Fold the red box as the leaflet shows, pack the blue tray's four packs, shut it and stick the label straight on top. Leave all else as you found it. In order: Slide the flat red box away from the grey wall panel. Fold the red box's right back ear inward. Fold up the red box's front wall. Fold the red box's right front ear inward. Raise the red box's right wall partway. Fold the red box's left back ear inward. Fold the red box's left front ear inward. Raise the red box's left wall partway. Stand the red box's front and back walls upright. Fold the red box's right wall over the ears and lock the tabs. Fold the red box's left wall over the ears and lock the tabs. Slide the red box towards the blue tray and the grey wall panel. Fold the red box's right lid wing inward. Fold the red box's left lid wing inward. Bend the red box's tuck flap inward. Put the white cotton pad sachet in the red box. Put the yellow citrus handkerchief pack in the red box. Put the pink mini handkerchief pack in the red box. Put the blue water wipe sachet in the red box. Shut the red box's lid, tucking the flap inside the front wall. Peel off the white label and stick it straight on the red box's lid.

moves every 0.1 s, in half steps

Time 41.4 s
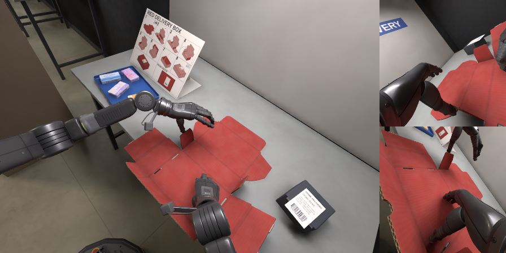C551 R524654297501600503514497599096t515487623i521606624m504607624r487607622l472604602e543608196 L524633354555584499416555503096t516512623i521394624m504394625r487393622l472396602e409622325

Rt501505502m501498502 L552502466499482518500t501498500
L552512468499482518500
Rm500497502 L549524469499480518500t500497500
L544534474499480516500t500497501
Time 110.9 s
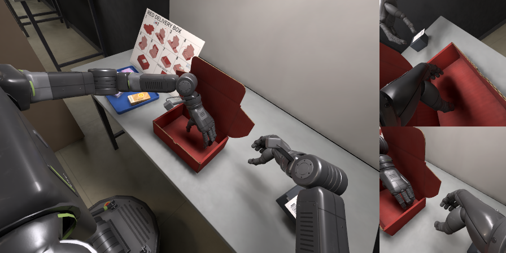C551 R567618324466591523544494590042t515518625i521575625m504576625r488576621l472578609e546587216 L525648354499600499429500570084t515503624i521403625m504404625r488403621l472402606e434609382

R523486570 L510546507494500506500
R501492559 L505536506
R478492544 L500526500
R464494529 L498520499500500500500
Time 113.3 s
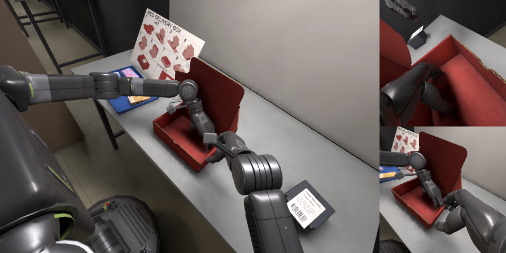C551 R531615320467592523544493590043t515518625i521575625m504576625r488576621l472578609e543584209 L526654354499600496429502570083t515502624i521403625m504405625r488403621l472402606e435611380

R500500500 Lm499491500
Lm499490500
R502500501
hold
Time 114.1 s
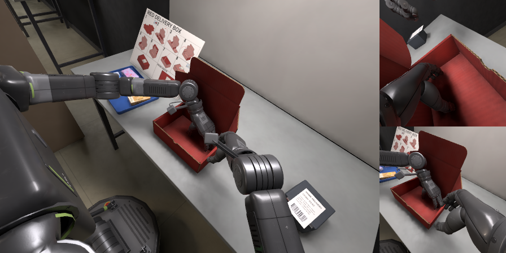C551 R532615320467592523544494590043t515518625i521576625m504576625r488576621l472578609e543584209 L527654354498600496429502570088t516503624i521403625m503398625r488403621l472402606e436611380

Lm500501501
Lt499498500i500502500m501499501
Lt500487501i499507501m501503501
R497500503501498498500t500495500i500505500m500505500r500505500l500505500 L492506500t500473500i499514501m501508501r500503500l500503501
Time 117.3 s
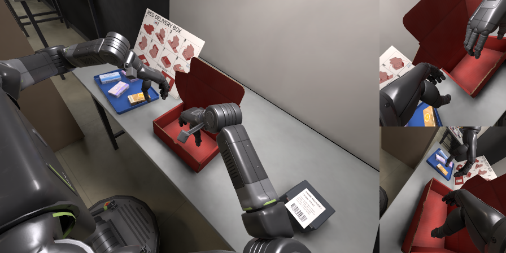C551 R514627346507600507442498582084t515497625i521596626m504596625r488596621l472597606e549592249 L480620381507599490410502456042t515482624i521425625m504425625r488424621l472422609e388603398

R475532580498472501500e482512595 L466496613467500477500
R480540580496474501500 L474494611470502476500
R490554568495482503500 L492492600475500480500
R498568556494490506500 L515490588480500483500
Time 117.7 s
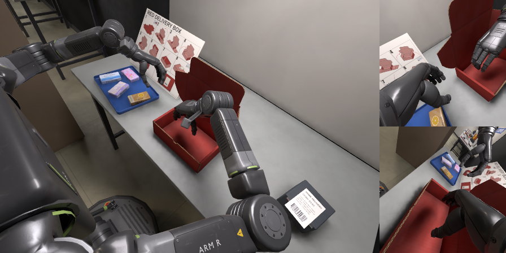C551 R511636361505600504431500572084t515497625i521596626m504596625r488596621l472597606e544595267 L477619402520593470410506456042t515482624i521425625m504425625r488424621l472422609e372602397

R504578541491498510500 L544488568
R509580532491500510500 L563484548
R510568522491500510500 L565488520500500500500
R509554513494500506500 L556490496
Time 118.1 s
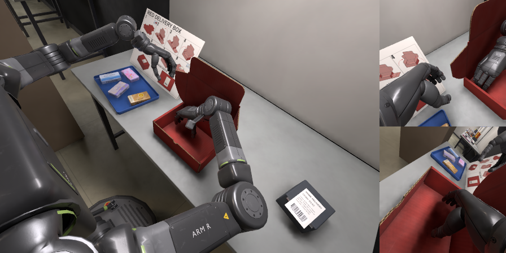C551 R512651367497600497430500571084t515497625i521596626m504596625r488596621l472597606e539602275 L489617410523591466410506456042t515482624i521425625m504425625r488424621l472422609e383603398

R505540506497500503500 L541494477
R500530500 L527496466
R499518498500500500500 L508496459
L491496455
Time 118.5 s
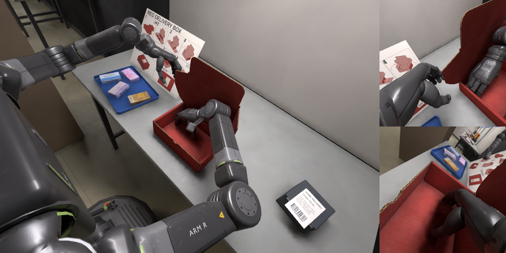C551 R512654368496600498430499571083t514497625i521596626m504595624r488596621l472597606e537605277 L493616404523592467410507456042t515482624i521425625m504425625r488424621l472422609e389604398

Rt501500500m500502501 L478494447
Rm500503502 L474490436
L485486426i500501500
Rm500504502 L501486423
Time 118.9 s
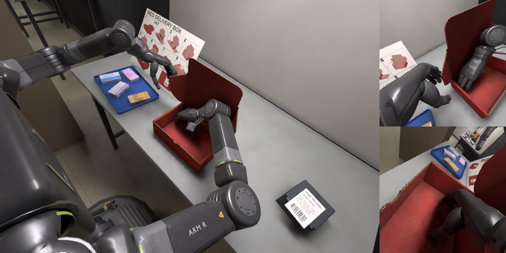C551 R512654368496600498430498571084t515496625i521596626m504594625r488596621l472597606e537605277 L489615392523592467411507456043t515482624i521423625m504425625r488424621l472422609e384604398

Rm499505502 L520486427i500503500
Rt501501500 L534484435
Rm499506501 L536486450i501502500e543498503
Rt501501499m499507501 L529490467
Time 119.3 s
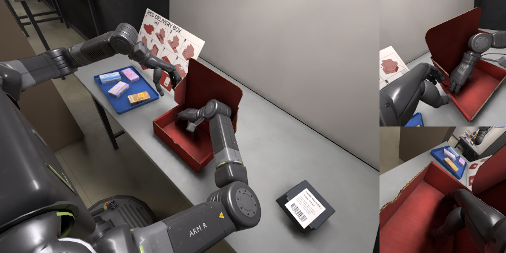C551 R512654368496600498430498571083t515497624i521596626m504594625r488596621l472597606e537605277 L494612381523592467411507456041t515482624i520426625m504425625r488424621l472422609e390605398

L513496483
Rm499507501 L497498489
Rt500501500 L467502486i501499500
L439506479i501498500
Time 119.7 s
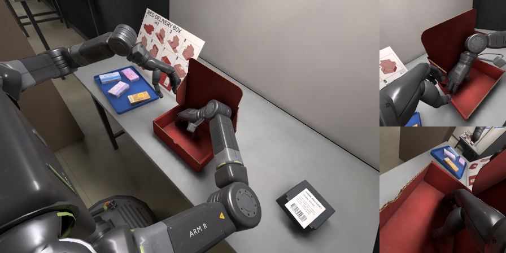C551 R513654368495600499430498571083t515498624i521596626m504595625r488596621l472597606e537605277 L491612378523592467410507456041t515482624i521426625m504425625r488424621l472422609e390605398

Rm499507501 L425512471
Rt500500501 L427510465502498501500
L452490473506494500500
L481466482513490498500
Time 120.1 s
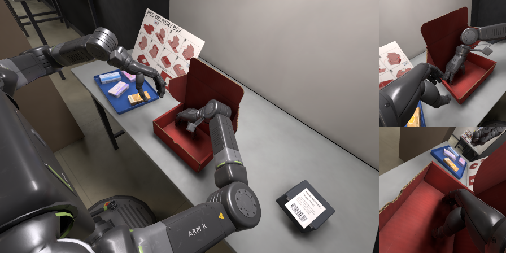C551 R512654368496600498430498571083t515498624i521596626m504595625r488596621l472597606e537605277 L479613373524592470412509454042t515482624i522425625m504425625r488424621l472422609e377604397

Rm499508501 L511434491522484496500
L529414494528478496500i499500500
Rt501499500 L541404496531474495500
Rm499509501 L547408496531474493500
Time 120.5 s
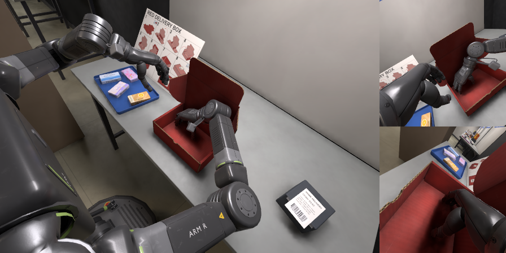C551 R512654368496600498430498571083t515498625i521596626m504595625r488596621l472597606e537605277 L485597373531595492420521444042t515482624i521425625m504425625r488424621l472422609e390598400

L558418495534474492500
L567426493535476490500
L578432492535476490500
Rt501498500m499509501 L581436494535478490500
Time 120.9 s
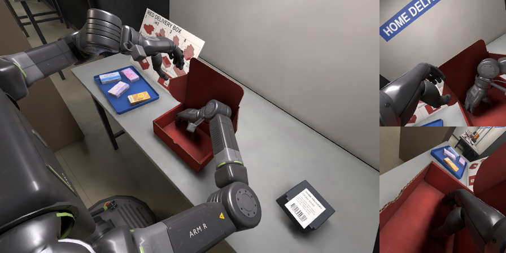C551 R513654368496600498430498571083t515498625i521596626m504596625r488596621l472597606e537605277 L498582372536591519432540438042t515482624i521425625m504425625r488424621l472422609e414588399

L581442495535478490500e599440472
Rm499510501 L577450501530480490500e580444472
Rt501498499 L571468520521486492500
L564490536512492495500
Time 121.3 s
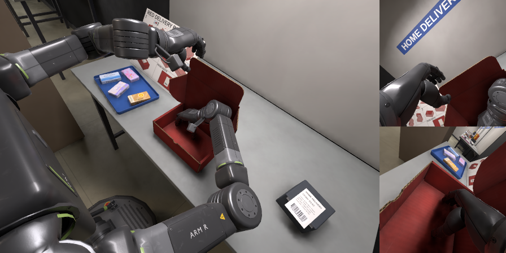C551 R513654367496600499430498571084t515497625i521596626m504597626r488596621l472597606e537605277 L513574374538584539442554440042t515482624i521425625m504425625r488424621l472422609e430578394

Rt500499500m500505501 L546510541
Rt500506501i500496500m500499500 L528524532502500499500
Rt500510502i500495501m500497500 L511540518
L502552507
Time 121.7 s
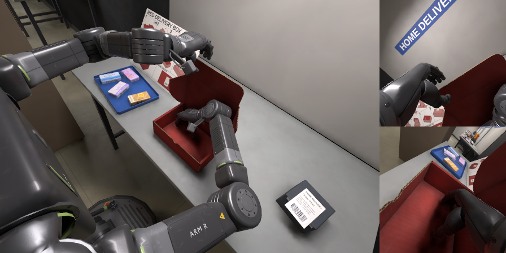C551 R513654368496600498430498571082t516497625i521592626m504596625r488596621l472597606e537605277 L519579379538583541442556440042t515482624i521425625m504425625r488424621l472422609e430581393

Rt499508501i500499500 L493544496
Rt499506501i500501500m500499501 L486530485498500501500e493512502
Rt499508501i500501500 L473512471493500504500e498500501
Rt499506500i500501500 L462504461489500509500
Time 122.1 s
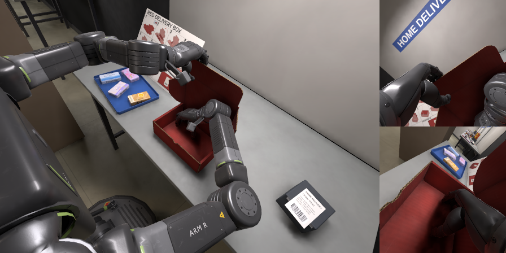C551 R513654368496600498430499571080t516499625i521593626m505595625r488596621l472597606e537604277 L515585376537585538442553439042t515482624i521425625m504425625r488423621l472421609e429584394

Rt499505500 L456508453485500514500
L456518453482500519500l500501500
L462530459479500521500r500502500e507498496
Rt502503501i500501500m500501501 L472538468479500521500i500504500e499488502
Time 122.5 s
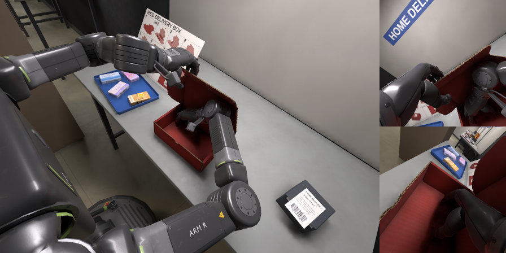C551 R512654368496600498430499571079t512499624i521593626m504595624r488596621l472597606e537604277 L507588367527592528436539434045t515482624i521422625m504422626r488423621l472422609e431584393

Rt503502501 L482534482483500516500m500504499r499502500e494484505
Rt503501501i500502500 L490524491488500513500i501505500e494488506
Rt503500500 Lm499504500e494486506
L501500502i500504500m499505500e494478506
